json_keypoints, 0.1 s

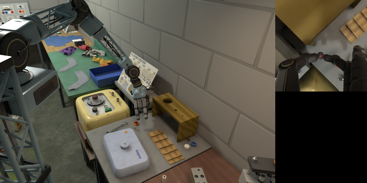R 627 -456 75, -8 -37 -93, -99 9 4, 14, tips 0 -21 159, 30 108 170, 0 16 161, -30 99 175. Camera -456 -644 878, 83 19 -52, 23 -97 0
{"arm": {"points": [636.4, -412.3, 186.2, 644.3, -458.0, 74.2, 610.3, -454.8, 75.7], "thumb": [0.0, -21.0, 158.9], "index": [30.3, 107.9, 170.4], "middle": [0.0, 16.5, 160.6], "ring": [-30.3, 99.1, 174.9]}}

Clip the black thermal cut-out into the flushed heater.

{"arm": {"points": [635.0, -382.5, 212.2, 635.7, -427.5, 100.6, 615.8, -425.7, 101.5], "thumb": [0.0, -5.6, 149.3], "index": [30.3, 108.9, 169.5], "middle": [0.0, -6.5, 145.4], "ring": [-30.3, 98.8, 175.1]}}
